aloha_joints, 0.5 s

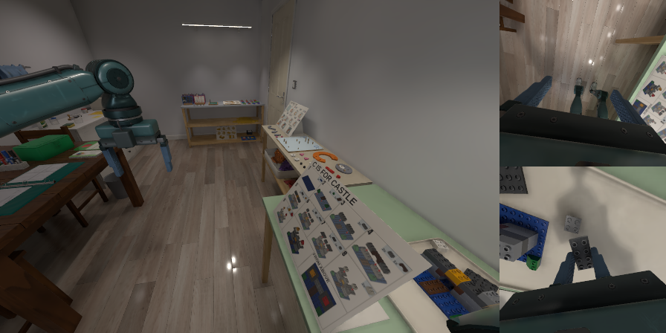R joints 59 127 -105 95 -72 50 19, 67 -660 80, 0 -1 -100, -86 -51 1, 31. L joints 108 31 -90 74 103 -103 44, 533 184 345, 0 0 -100, 0 -100 0, 110. Torso joints 397. Base. Camera 118 -16 569, 85 -16 -51, -19 -98 0
[1.891, 0.545, -1.570, 1.292, 1.792, -1.806, 0.773, 1.00, 1.037, 2.211, -1.826, 1.660, -1.256, 0.871, 0.331, 0.28, 0.397, 0.000, 0.000, 0.000]

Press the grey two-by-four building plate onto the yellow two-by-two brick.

[1.891, 0.546, -1.569, 1.292, 1.792, -1.806, 0.773, 1.00, 1.016, 2.146, -1.594, 1.687, -1.307, 1.048, 0.128, 0.00, 0.397, 0.000, 0.000, 0.000]
